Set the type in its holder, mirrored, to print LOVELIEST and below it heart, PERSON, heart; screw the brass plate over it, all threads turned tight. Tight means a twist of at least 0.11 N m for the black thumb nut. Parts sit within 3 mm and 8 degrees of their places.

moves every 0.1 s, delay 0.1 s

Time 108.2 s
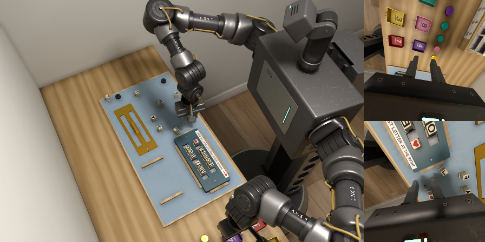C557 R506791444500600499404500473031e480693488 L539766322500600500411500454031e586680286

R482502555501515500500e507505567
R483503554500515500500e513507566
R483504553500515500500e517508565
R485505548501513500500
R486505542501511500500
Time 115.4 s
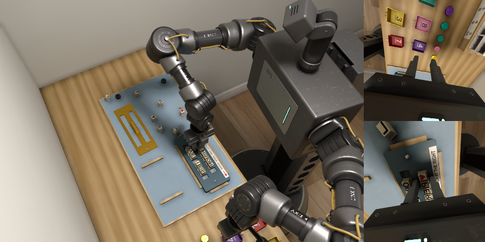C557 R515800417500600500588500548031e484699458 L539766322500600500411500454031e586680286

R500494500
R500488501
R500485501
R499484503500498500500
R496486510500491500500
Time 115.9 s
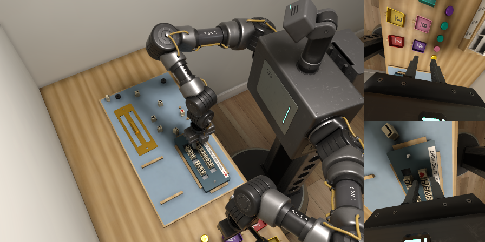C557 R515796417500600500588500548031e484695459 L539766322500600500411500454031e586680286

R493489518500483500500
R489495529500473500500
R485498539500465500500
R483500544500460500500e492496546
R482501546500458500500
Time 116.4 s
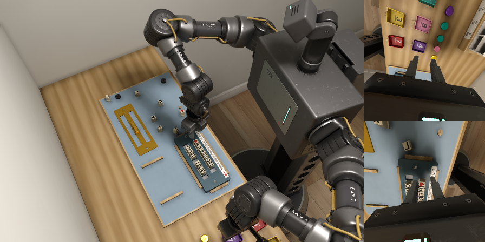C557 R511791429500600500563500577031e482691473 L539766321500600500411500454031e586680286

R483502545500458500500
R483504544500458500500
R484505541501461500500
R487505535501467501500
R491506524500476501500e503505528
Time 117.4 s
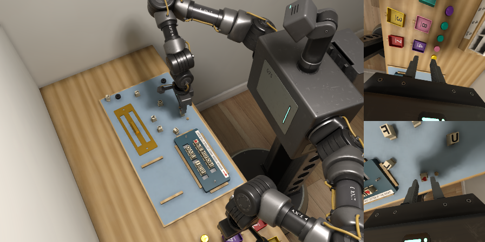C557 R499795461500600500467500594031e481696510 L539766322500600500411500454031e586679286

hold
R499505499500501500500
R499510499500502500500
R499513499
R499513500
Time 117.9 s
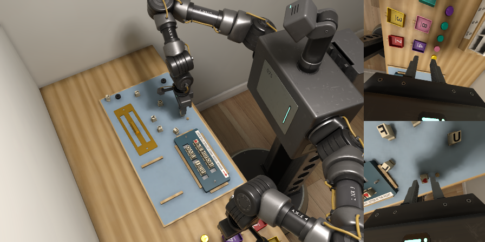C557 R499798460500600500469500595031e481698510 L539766322500600500411500454031e586679286

R500510500
R500506500
hold
hold
hold
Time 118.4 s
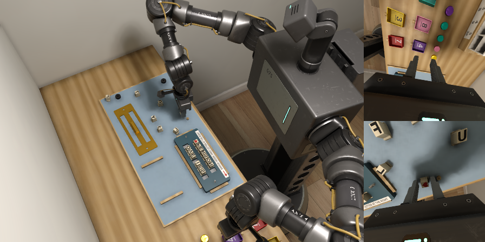C557 R499802460500600500469500595031e480702509 L539766322500600500411500454031e586679286

R500500501500500500469
hold
hold
hold
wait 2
R500495500
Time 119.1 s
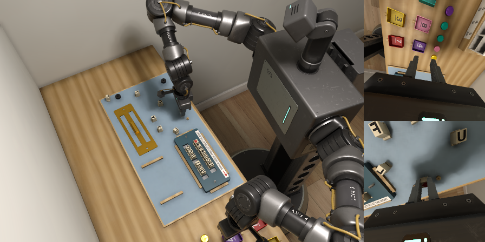C557 R499802460500600500469500595016e480702509 L539766322500600500411500454031e586679286

R500487500
R501479499
R501474498501499500500
R504477492501495500500
R508485482500487500500e501483479
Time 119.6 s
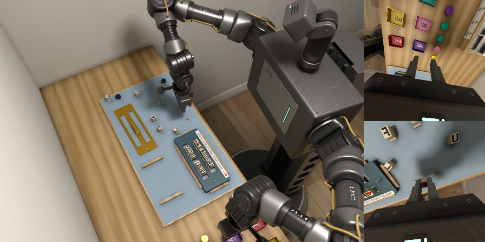C557 R499795460500600500469500595016e481695510 L539766322500600500411500454031e586679286

R514491469500477500500
R520495456500468499500
R525497446500462499500
R526498442500459500500e506496430
R527499441500457500500e511497431
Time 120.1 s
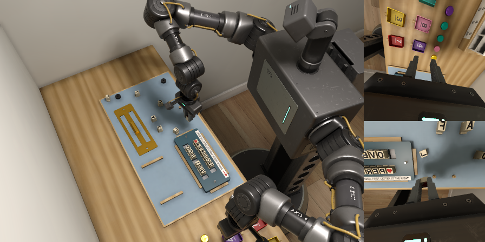C557 R507789441500600501429500570016e481690487 L539766322500600500411500454031e586679286

R527500441499457500500e515499436
R528501442499457499500e520501438
R527501442499458500500
R525501445499460500500
R523503450500463500500
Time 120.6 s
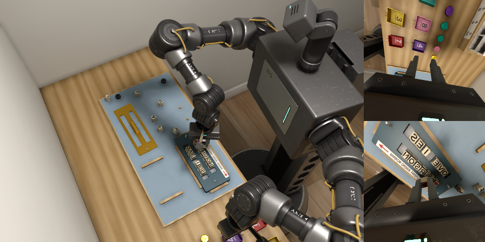C557 R520789413500600501400500505016e490689451 L539766322500600500411500454031e586679286

R518504461500471500500
R511505475499482500500
R505504488499490500500
R501502496
R500501500
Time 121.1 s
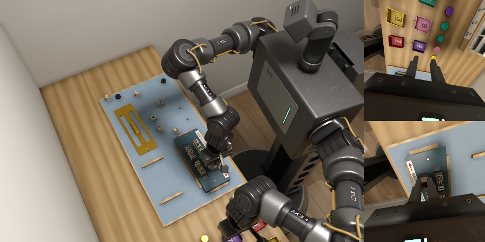C557 R529791391500600501412500453016e499691435 L539766321500600500411500454031e586679286

hold
hold
R500505501
R500511501
R500514501
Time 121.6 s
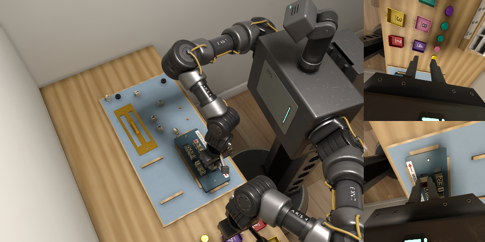C557 R529792391500600500412500453016e499692434 L539766322500600500411500454031e586679286

R500513500
R500511500
R501509500
R500506500
R500504500
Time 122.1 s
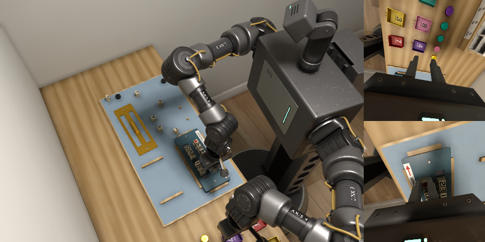C557 R530799391500600501412500453016e499697433 L539766322500600500411500454031e586679286

R500502500
hold
hold
R500501500500500500515
hold
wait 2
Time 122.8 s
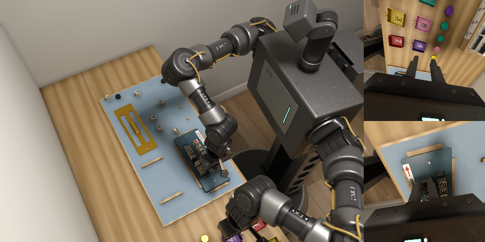C557 R529800391500600501412500453020e499698432 L539766322500600500411500454031e586679286

hold
hold
R500496501
R500491501
R500486501
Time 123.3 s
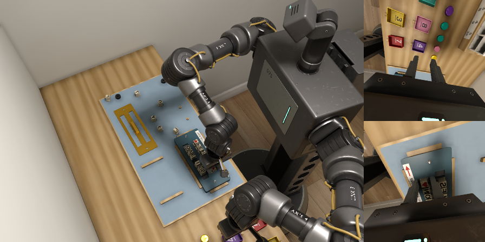C557 R529799391500600501412500453031e499698432 L539766322500600500411500454031e586679286

R499484501500501500500
R495485506500505500500
R488488514500511500500e490488518
R479492525500519500500e483491528
R470496537500527500500e476496540
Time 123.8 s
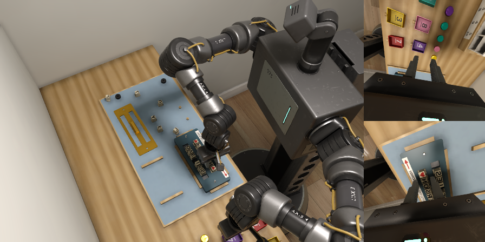C557 R527792394500600500408500460031e497692437 L539766321500600500411500454031e586679286

R465499544500533500500
R462501546500536500500
R460502548500537500500
R461503548500536500500
R463504545500534500500e486503555
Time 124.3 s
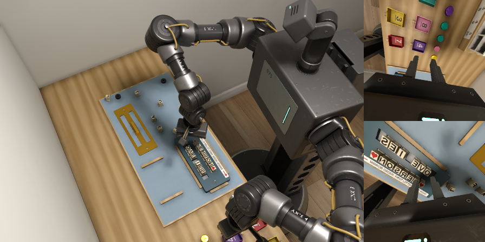C557 R507792419500600500403500526031e484692464 L539766322500600500411500454031e586680286

R467505541501531500500
R474506532501524500500
R483507520500516500500
R491506511500509500500
R497503504
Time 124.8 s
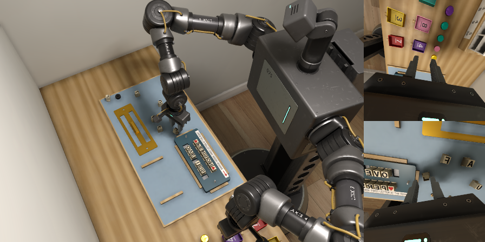C557 R493794436501600500424501565031e479695488 L539766322500600500411500454031e586679286

hold
hold
hold
hold
R500505500500499501500
R500510500
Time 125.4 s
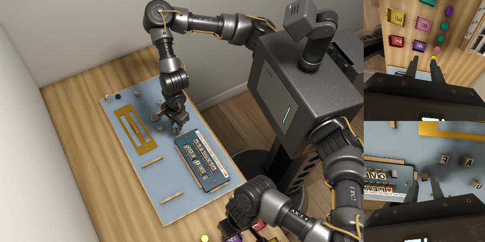C557 R492795437501600500426500567031e479696489 L539766322500600500411500454031e586679286

R500513500500499500500
R500513499
R500510500
R500506500
hold
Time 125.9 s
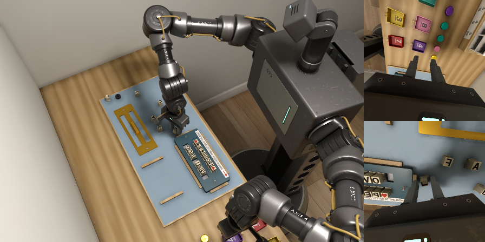C557 R492801437500600500425500566031e478701487 L539766322500600500411500454031e586679286

hold
hold
R500500500500500500469
hold
hold
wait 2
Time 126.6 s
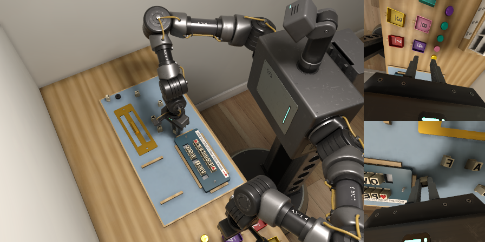C557 R492802437500600500425500566017e478701487 L539766322500600500411500454031e586679286

hold
R500495500
R501487500
R501479500
R501475499500499500500e505478502
R503476494500494500500
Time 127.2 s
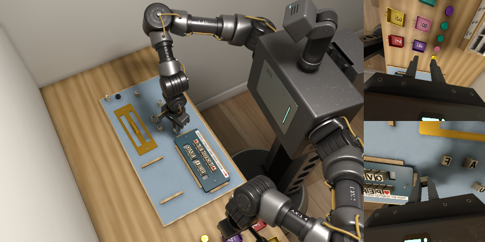C557 R492797437500600500425500566016e478698488 L539766322500600500411500454031e586679286

R508483486500486500500
R514490475500476500500
R520494463500465500500
R525497456500458500500
R527499453500454500500e514496447
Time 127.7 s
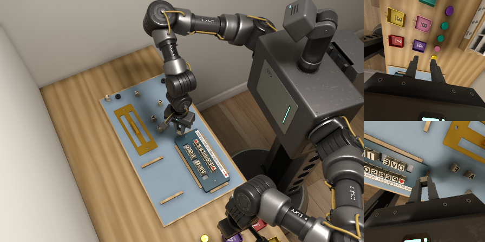C557 R498789427500600500406500535016e481690478 L539766322500600500411500454031e586679286

R526501455500456500500e517495449
R523502460500461500500
R519504469500469500500
R512507480499479500500
R506506489499488500500
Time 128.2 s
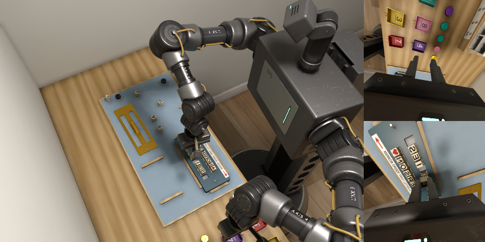C557 R511789404500600501407500462016e489689452 L539766321500600500411500454031e586679286

R502503496
hold
hold
R500505501
R499511501
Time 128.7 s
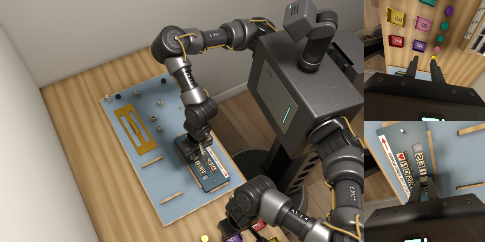C557 R512791401500600500412500453016e490690449 L539766322500600500411500454031e586679286

R499514500
R500513500
R500511501
R500509501
R500506500
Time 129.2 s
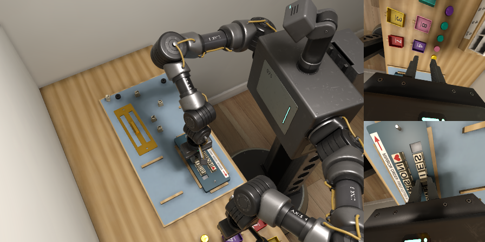C557 R512798401500600500412500453016e489695448 L539766322500600500411500454031e586679286

R500505500
hold
hold
R500500500500500499515
hold
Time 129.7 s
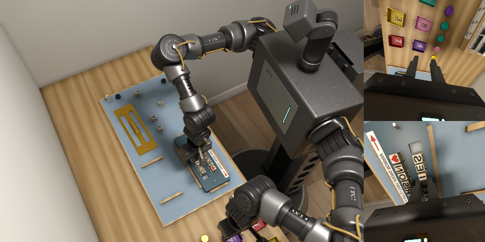C557 R512800401500600500412500453016e489697447 L539766322500600500411500454031e586679286

R500500500500500500500
hold
hold
R500494501
R500488501
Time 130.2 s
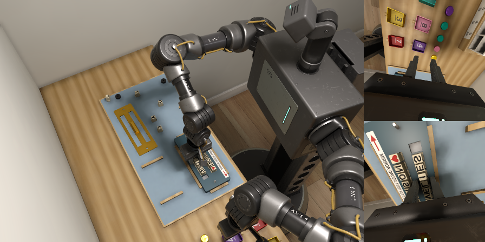C557 R512800401500600500412500453031e489697448 L539766322500600500411500454031e586679286

R499485501
R497484502500502500500
R490487508500506500500
R481492516500511500500
R469496525500518500500
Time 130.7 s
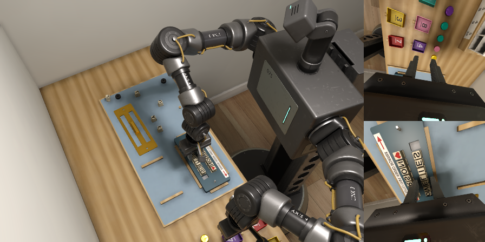C557 R510793403500600500410500456031e489692451 L539766321500600500411500454031e586679286

R460497532500523500500e486497540
R455498537500526500500e486498546
R453499539500528500500e488501546
R453500539500529500500
R453500539500528500500
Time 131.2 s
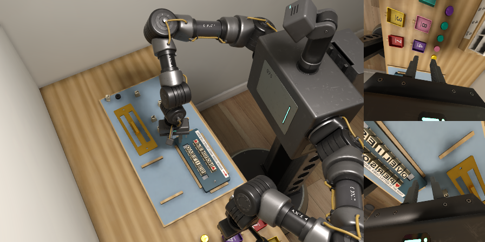C557 R489791420500600500400500498031e482691473 L539766322500600500411500454031e586680286

R452500539501528500500
R452500539501528500500
R452501539500529500500
R452501539500528501500
R452502539500528501500
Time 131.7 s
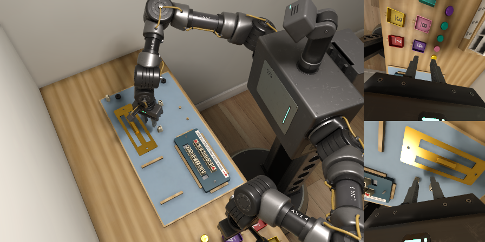C557 R464791442501600500413501550031e479695495 L539766322500600500411500454031e586680286

R452501538500528501500e500505516
R453502538501528500500
R453502538501528500500
R452504539500528501500
R452503538500528501500
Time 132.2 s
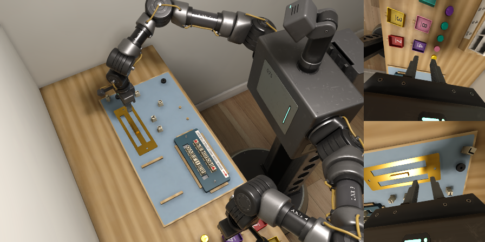C557 R438792463501600500450500587031e479699502 L539766322500600500411500454031e586679286

R457504535500525501500
R464504528501521501500
R475505520501515500500
R485505510500509500500
R492503505
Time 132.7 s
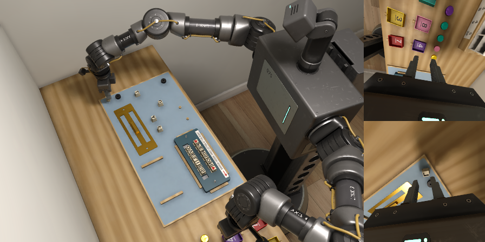C557 R418794481501600500491500600031e477709494 L539766322500600500411500454031e586679286

hold
R500500500501500501500
hold
hold
R500505499
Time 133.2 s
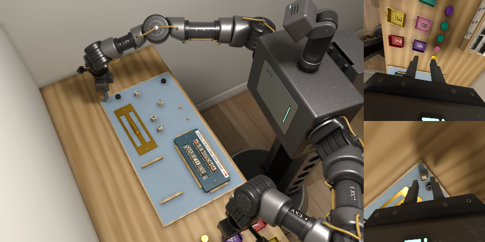C557 R416795482500600500495500600031e477711491 L539766322500600500411500454031e586679286

R500510499
R500513499
R499513499
R500510500
R500506500
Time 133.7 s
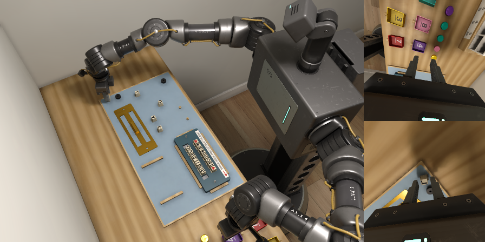C557 R415800482500600500495500600031e476715490 L539766322500600500411500454031e586679286

R500502500
hold
hold
R500500500500500500469
hold
hold
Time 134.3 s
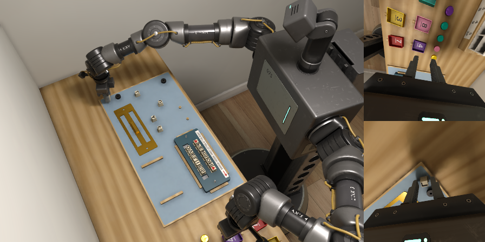C557 R415802481500600500495500600031e476716490 L539766322500600500411500454031e586679286

hold
hold
hold
R500498500
R500491500
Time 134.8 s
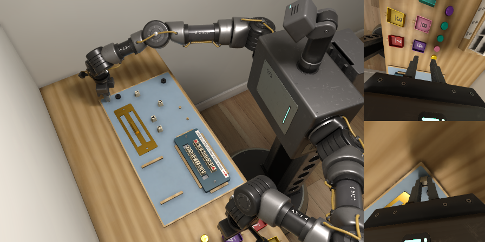C557 R415802481500600500495500600016e476716490 L539766322500600500411500454031e586679286

R501482500
R501476500499499500500
R504475498499498500500
R511481493500494499500
R519489487500487499500
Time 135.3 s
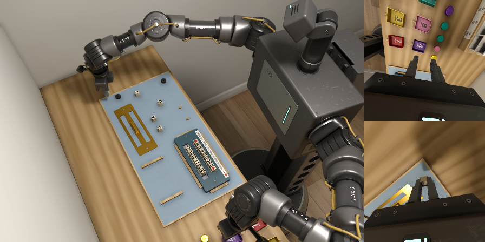C557 R416792481500600500492500600016e477709492 L539766322500600500411500454031e586679286

R531494479500480500500
R540496472500474500500
R546496468500470500500
R548497467500469500500e505483510
R549498466500468499500
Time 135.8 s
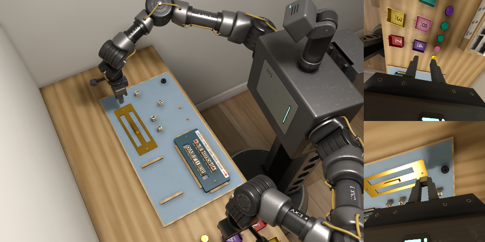C557 R436789467499600500450499587016e479699504 L539766322500600500411500454031e586679286

R549500466500468499500
R549500466499468499500
R550500466499468499500
R550500466500468499500
R549500465500468499500
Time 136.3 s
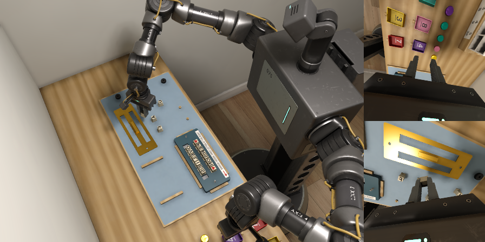C557 R462788448499600500410500543016e480693502 L539766322500600500411500454031e586679286

R549501465500468499500e501491468
R548501466500469500500
R548501467500469500500
R548502467500469499500
R544503470500472499500
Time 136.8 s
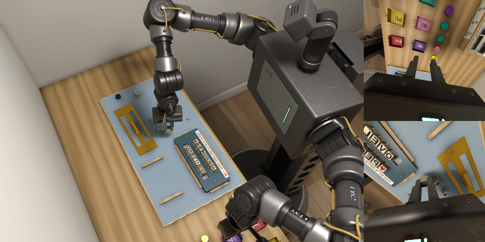C557 R488789429500600500401500485016e481689485 L539766322500600500411500454031e586679286

R537503474500476500500
R526504482500483500500
R516504490500490499500
R507503495
R501501499499499500500
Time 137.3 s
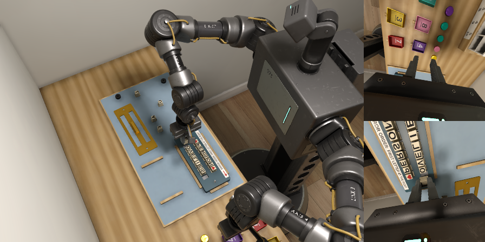C557 R503791419500600500412500453016e483690468 L539766321500600500411500454031e586679286

hold
hold
R500505500
R500511499
R500514499501500500500
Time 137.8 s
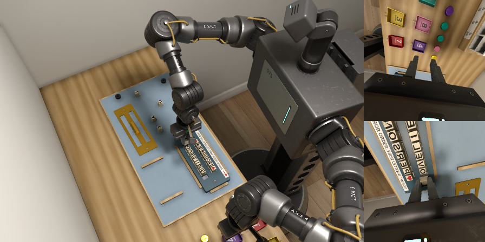C557 R503792419500600500412500453016e483691468 L539766322500600500411500454031e586679286

R500514500
R500511500
R500509500e500504497
R500506501
R500504501
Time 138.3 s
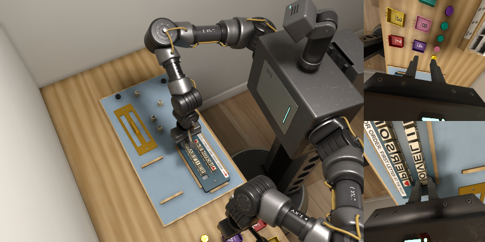C557 R503799418500600500412500452016e482696465 L539766322500600500411500454031e586679286

R500502500
R500501500
hold
hold
R500500500500500500515
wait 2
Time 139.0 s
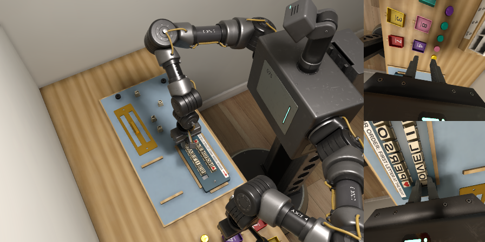C557 R503800418500600500412500453016e482696465 L539766322500600500411500454031e586680286

hold
R500499500
R500494500
R500488501
R500484501
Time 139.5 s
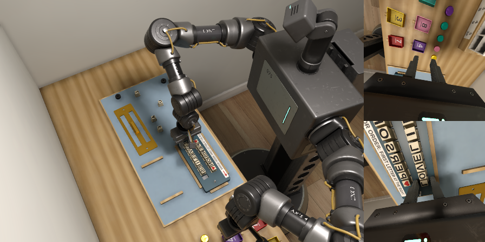C557 R503799418500600500412500453031e482696465 L539766322500600500411500454031e586680286

R498484503
R492487511
R484491520500501500500
R474495531
R466497541500501500500
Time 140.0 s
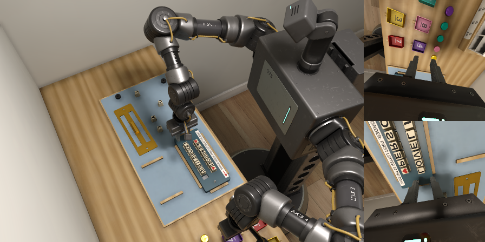C557 R499792423500600500412500453031e482690472 L539766321500600500411500454031e586680286

R462499547500501500500e496497554
R461500549500502500500e499498553
R461500548500502500500e502500550
R460501548
R460502549500502500500e504513548
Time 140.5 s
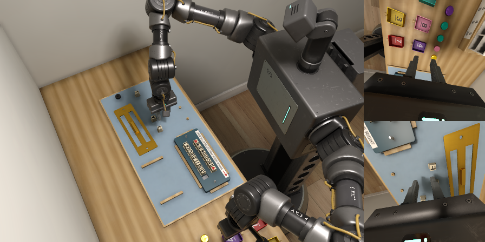C557 R480791447500600500410500455031e481689500 L539766322500600500411500454031e586679286

R460502549e505516544
R460503550501502501500
R461503548e507514532
R464503543500501501500
R469505537500502500500
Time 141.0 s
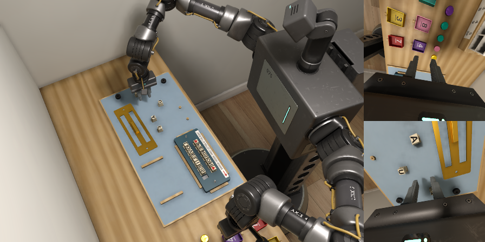C557 R457792477500600500409500458031e485696522 L539766322500600500411500454031e586680286

R478506526
R487506516
R494503507
hold
hold
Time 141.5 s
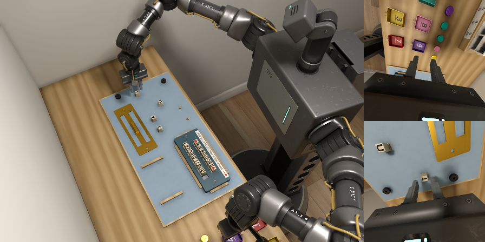C557 R448795487500600500409500460031e486700528 L539766322500600500411500454031e586680286

hold
hold
R500506500500499500500
R499511500500498500500
R499514500
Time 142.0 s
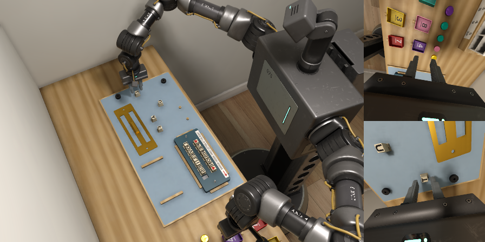C557 R448797487500600500409500459031e486700528 L539766322500600500411500454031e586680286

R500513500
R500510500
R500506501
hold
hold
